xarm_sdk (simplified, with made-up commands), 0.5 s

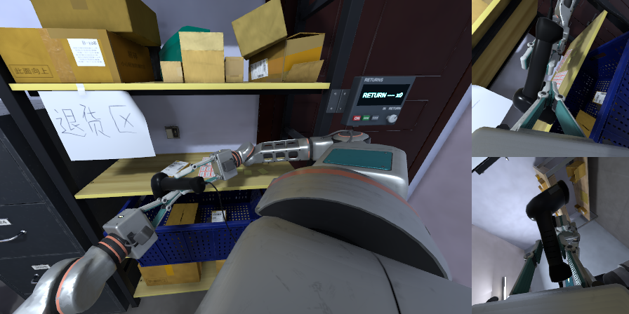R 423 -350 150, 37 93 -6, -35 8 -93, 39. L 455 -332 101, 14 -99 -1, -34 -4 -94, 0. Camera 93 -80 434, 43 -78 -45, -88 -48 0
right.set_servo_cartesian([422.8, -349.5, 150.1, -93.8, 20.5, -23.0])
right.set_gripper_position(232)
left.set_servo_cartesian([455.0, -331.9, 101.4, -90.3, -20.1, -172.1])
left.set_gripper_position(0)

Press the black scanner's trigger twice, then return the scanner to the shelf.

right.set_servo_cartesian([422.3, -349.5, 148.6, -94.0, 20.7, -23.0])
right.set_gripper_position(175)
left.set_servo_cartesian([463.0, -330.2, 124.6, -90.0, -20.0, -172.1])
left.set_gripper_position(1)
